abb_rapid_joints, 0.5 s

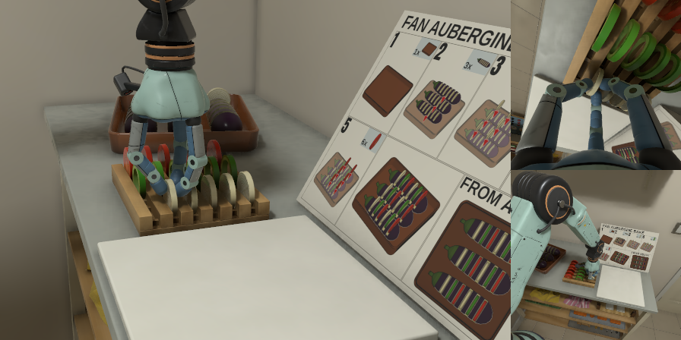R joints 24 32 105 5 36 -28, 433 -202 54, 0 0 -100, 100 0 0, 12, tips 0 -14 147, 12 8 147, -11 8 147. Torso joints 289. Base. Camera 246 -970 346, 34 88 -33, 93 -36 2
MoveAbsJ [24.1,32.4,105.5,4.6,35.9,-27.7], vmax, fine, tool0;
g_MoveTo 11.6;
Set_thumb [0.0,-13.9,146.8];
Set_index [11.6,7.5,146.8];
Set_middle [-11.4,7.5,147.0];
Set_torso [289.3];
Set_base [0.0,0.0,0.0];

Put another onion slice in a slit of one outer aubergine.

g_MoveTo 0.0;
Set_thumb [0.0,-6.4,143.2];
Set_index [2.5,1.5,141.6];
Set_middle [-1.6,1.0,142.0];
